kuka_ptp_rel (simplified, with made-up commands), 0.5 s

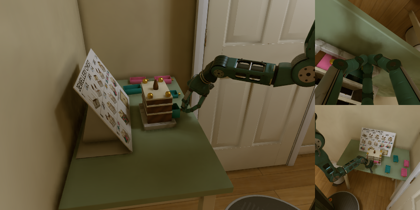R joints -13 -1 93 -26 -51 -107, 483 94 843, 29 32 -90, -75 66 -1, 0, tips 0 -8 153, 7 4 153, -7 4 153. Torso joints 787. Base. Camera 57 817 1331, 55 -68 -49, -78 -62 -1

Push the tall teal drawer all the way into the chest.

PTP_REL {A1 -3.43, A2 4.48, A3 -5.18, A4 -2.73, A5 -0.94, A6 4.31}
